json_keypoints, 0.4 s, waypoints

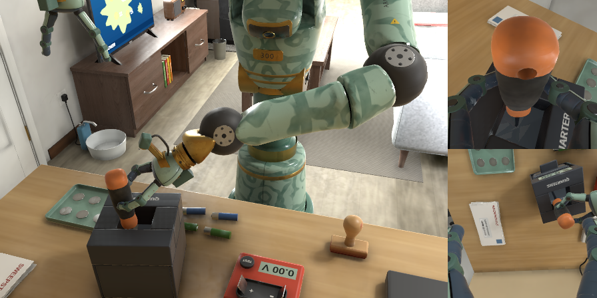R 382 -212 350, 0 0 -100, 0 100 0, 83, tips 0 -50 96, 0 49 97. L 461 -126 172, 45 -75 -48, -85 -53 4, 25, tips 0 17 95, 0 -19 96. Camera 862 166 556, -79 -27 -55, -30 95 -3
{"right": {"points": [382.4, -212.2, 469.8, 382.1, -263.8, 349.8, 382.1, -160.6, 349.8], "thumb": [0.0, -49.5, 96.5], "index": [0.0, 49.0, 96.9]}, "left": {"points": [407.0, -35.0, 229.7, 441.5, -137.5, 173.0, 479.8, -113.5, 171.0], "thumb": [0.0, 17.2, 95.4], "index": [0.0, -18.9, 96.4]}}

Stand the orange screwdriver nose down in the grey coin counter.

{"right": {"points": [382.2, -212.0, 469.9, 382.1, -263.7, 349.9, 382.0, -160.5, 349.8]}, "left": {"points": [406.9, -35.1, 229.4, 437.9, -139.7, 172.8, 483.3, -111.3, 170.5], "thumb": [0.0, 22.4, 95.5], "index": [0.0, -24.0, 97.0]}}
